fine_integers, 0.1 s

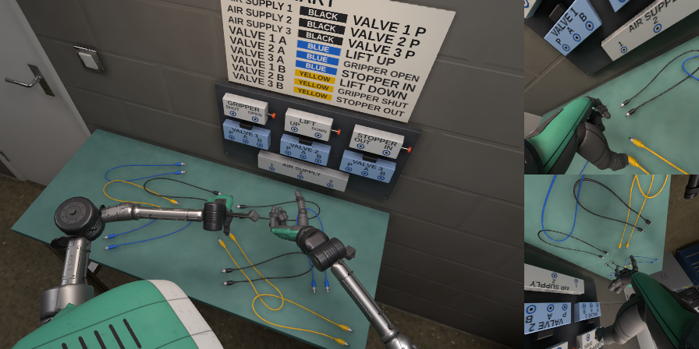R 565 -106 266, 89 46 2, -26 53 -81, 73, tips 15 2 124, 24 88 126, 6 92 125, -10 40 66, -22 39 60. L 551 74 99, -1 0 -100, -95 -31 1, 47, tips 15 -2 124, 15 -83 118, 6 -44 75, -10 -40 67, -21 -39 60. Base. Camera 52 -222 1104, 56 20 -80, 33 -94 -1
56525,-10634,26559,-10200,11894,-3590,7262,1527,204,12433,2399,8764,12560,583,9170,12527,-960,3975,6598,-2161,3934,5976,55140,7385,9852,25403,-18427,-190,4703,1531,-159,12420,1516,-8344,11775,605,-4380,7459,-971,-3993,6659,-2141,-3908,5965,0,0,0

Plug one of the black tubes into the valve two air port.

57220,-9823,26559,-10223,11840,-3543,5094,1527,1502,12433,2390,7666,12560,583,7962,12527,-960,3979,6589,-2147,3935,5965,59412,7782,7241,25326,-18555,-34,3179,1535,-1376,10893,1625,-7324,10743,607,-4380,7449,-975,-3987,6663,-2106,-3843,5983,0,-10,-1
